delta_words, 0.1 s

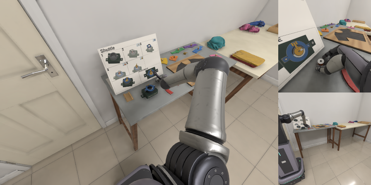R 147 562 608, -43 73 53, 76 -2 65, 19, tips 13 17 105, 13 61 106, 5 36 62, -8 34 55. Base. Camera 1394, 0 76 65, 100 0 0

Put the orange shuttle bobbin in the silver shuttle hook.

R close 12t500508500i500493500m500500500r500500500 B500500500
